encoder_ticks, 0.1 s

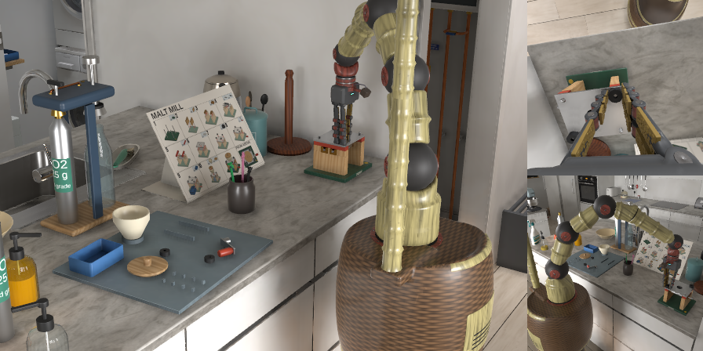R joints 44 22 25 76 0 57 -40, 497 -451 144, -1 0 -100, 6 100 0, 26. Torso joints 254. Base. Camera -794 1714 990, 56 -75 -36, -80 -60 0
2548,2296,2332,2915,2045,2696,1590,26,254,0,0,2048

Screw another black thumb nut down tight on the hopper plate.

2548,2297,2332,2914,2045,2698,1653,18,254,0,0,2048
